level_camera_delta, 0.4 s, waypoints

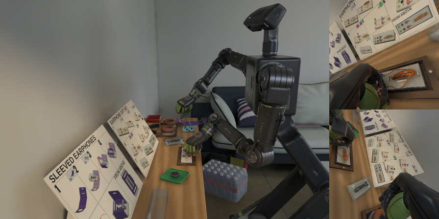R 88 429 1465, -33 94 6, -70 -20 -69, 0, tips 21 44 80, 17 47 124, 6 44 75, -10 41 66, -22 39 60. L 118 560 1197, -14 99 -4, 94 14 32, 0, tips 18 -38 106, 19 -52 107, 7 -44 67, -10 -41 60, -21 -40 55. Base. Camera 567, -1 25 97, 100 3 0

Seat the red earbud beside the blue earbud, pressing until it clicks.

R500500499t500500500i500502501m500500500r500499500l499500501 L499492501500516496500t500498500i500501499m500500501r499499499l500500500 B500500500
